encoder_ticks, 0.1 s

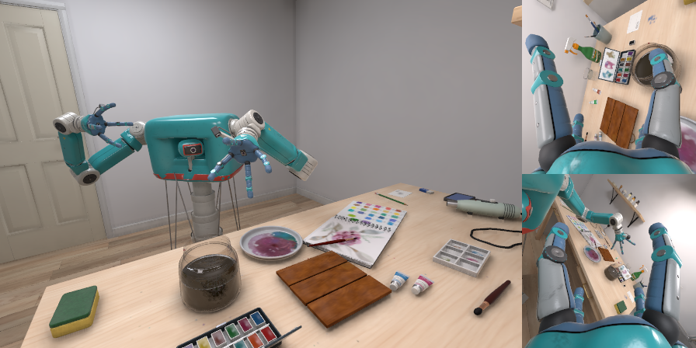R joints 41 41 1 125 117 -65 69, 360 -119 375, -4 100 -7, 100 4 -3, 126, tips 0 -73 123, 72 0 123, 0 72 123, -72 0 123. L joints 31 59 0 119 36 -80 119, 560 425 261, 86 12 -49, 5 -99 -15, 126, tips 0 73 123, 92 0 113, 0 -73 123, -91 0 113. Torso joints 353. Camera 1092 630 401, -93 -26 -25, -26 96 -4
2516,2517,2058,3465,3376,1303,2836,126,0,-73,123,72,0,123,0,72,123,-72,0,123,2401,2725,2050,3406,2459,1133,3400,126,0,73,123,92,0,113,0,-73,123,-91,0,113,353

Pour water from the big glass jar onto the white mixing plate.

2516,2517,2058,3464,3377,1303,2835,126,0,-73,123,72,0,123,0,72,123,-72,0,123,2435,2667,1985,3371,2421,1092,3444,126,0,73,123,96,0,108,0,-73,123,-94,0,111,353
